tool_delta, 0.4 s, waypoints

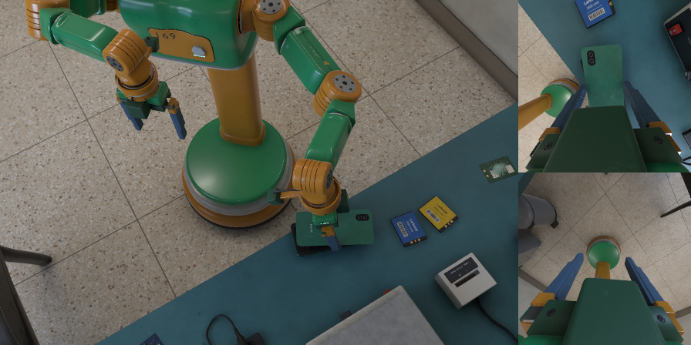R -249 849 527, 0 100 0, -97 0 26, 80. L 84 956 357, 21 98 0, 1 0 -100, 71. Camera 1003, -6 89 45, 100 7 0

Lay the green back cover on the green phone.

R500500500500500500500 L508492515504502478492
